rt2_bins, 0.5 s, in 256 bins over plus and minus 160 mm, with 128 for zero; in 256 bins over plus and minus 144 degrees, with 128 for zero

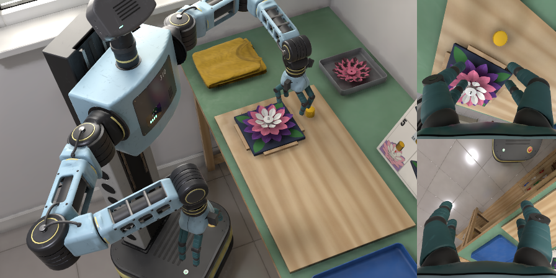R 382 -285 197, 0 0 -100, 0 100 0, 112, tips 19 -66 131, 19 66 131, -19 66 131, -19 -66 131. L 410 310 101, -1 -1 -100, 96 -28 0, 70, tips 19 43 131, 19 -43 131, -19 -43 131, -19 43 131. Base. Camera 756 -761 1250, -36 55 -76, 89 44 -10

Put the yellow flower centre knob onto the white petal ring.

0 128 128 128 128 128 128 0 128 128 128 128 128 128 128 128 128 128 128 128 151 153 115 128 128 140 97 128 128 128 128 128 128 128 128 128 128 128 128 128 128 128
